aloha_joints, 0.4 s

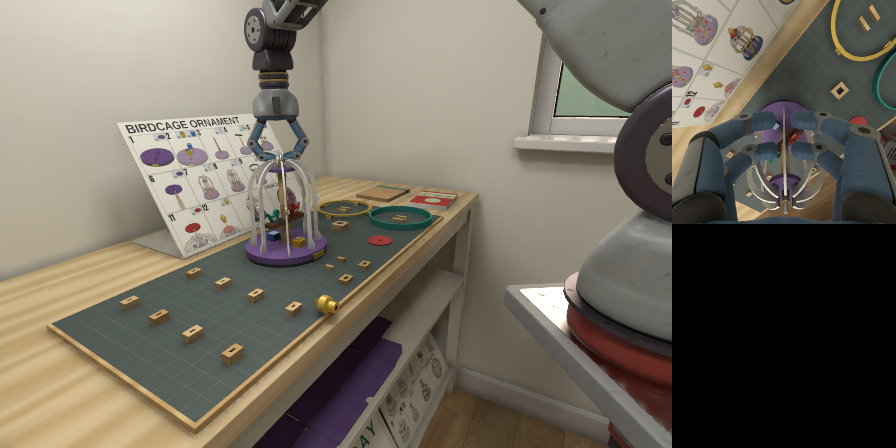R joints 49 38 79 0 62 124, 721 -485 974, 0 0 -100, -99 -12 0, 14, tips 19 -15 131, 18 15 131, -18 15 130, -18 -15 130. Torso joints 378. Base. Camera 641 311 1105, -4 -94 -33, -100 5 -2
[0.847, 0.672, 1.383, -0.001, 1.087, 2.171, 0.11, 0.019, -0.015, 0.131, 0.018, 0.015, 0.131, -0.018, 0.015, 0.130, -0.018, -0.015, 0.130, 0.378, 0.000, 0.000, 0.000]

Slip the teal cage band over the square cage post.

[0.855, 0.678, 1.327, -0.001, 1.139, 2.163, 0.11, 0.019, -0.015, 0.131, 0.018, 0.015, 0.131, -0.018, 0.015, 0.131, -0.018, -0.015, 0.130, 0.378, 0.000, 0.000, 0.000]
